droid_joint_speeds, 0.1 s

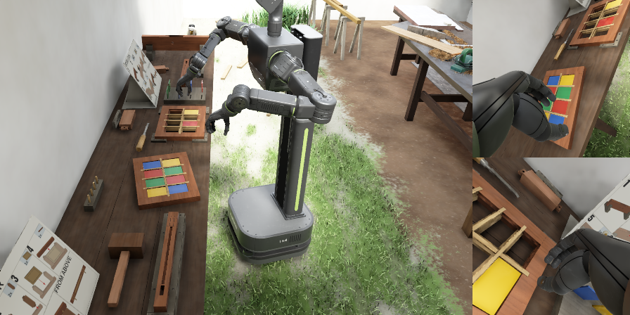R joints 63 83 -92 128 34 -59 79, 411 -337 112, -7 1 -100, 96 -26 -7, 22, tips 12 22 105, 18 56 106, 3 57 105, -10 57 102, -23 59 92. L joints 130 100 -124 120 -77 64 154, 397 357 267, 0 0 -100, -70 72 0, 39, tips 13 -14 105, 17 -65 106, 3 -65 105, -11 -66 102, -23 -68 92. Torso joints 737. Base. Camera 747 1710 1076, -25 -79 -55, -96 28 2

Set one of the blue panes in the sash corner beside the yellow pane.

[-0.08, 0.39, 0.09, -0.63, 0.49, 0.81, -0.81, 0.74, 0.000, 0.000, 0.000, 0.000, 0.000, 0.000, 0.000, 0.000, 0.000, 0.000, 0.000, 0.000, 0.000, 0.000, 0.000, 0.00, 0.00, 0.00, -0.01, 0.00, 0.00, -0.01, 0.51, 0.000, 0.000, 0.000, 0.000, 0.000, 0.000, 0.000, 0.000, 0.000, 0.000, 0.000, 0.000, 0.000, 0.000, 0.000, 0.000, 0.000, 0.000, 0.00]
